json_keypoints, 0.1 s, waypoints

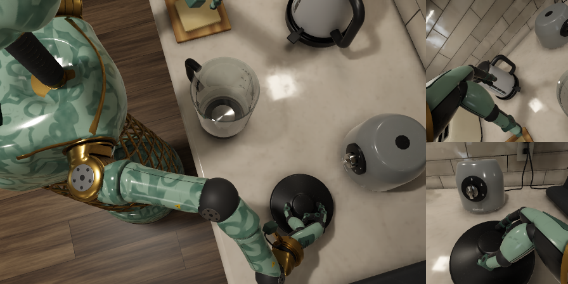R 466 -336 42, 20 72 -67, 96 -27 0, 38, tips 13 4 104, 13 74 105, 5 36 63. L 415 47 308, 0 0 -100, -100 0 0, 81, tips 13 10 103, 18 -89 104, 3 -89 105. Camera 255 -350 933, 6 23 -97, 96 -27 -1
{"right": {"points": [442.4, -422.3, 121.9, 438.4, -328.5, 41.7, 494.4, -344.3, 41.5], "thumb": [12.9, 4.4, 104.1], "index": [12.7, 74.3, 105.5], "middle": [5.3, 36.1, 62.7]}, "left": {"points": [415.5, 46.5, 428.4, 365.1, 46.6, 308.4, 465.7, 46.7, 308.4], "thumb": [12.7, 10.3, 103.3], "index": [17.8, -89.0, 104.3], "middle": [3.5, -89.5, 105.3]}}

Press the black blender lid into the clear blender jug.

{"right": {"points": [441.6, -422.2, 114.4, 438.2, -328.6, 33.9, 494.4, -344.5, 34.2], "thumb": [13.0, 4.3, 104.1], "index": [12.7, 74.4, 105.5], "middle": [5.2, 36.0, 62.7]}, "left": {"points": [416.2, 46.2, 429.0, 365.9, 46.2, 309.0, 466.5, 46.3, 309.1]}}
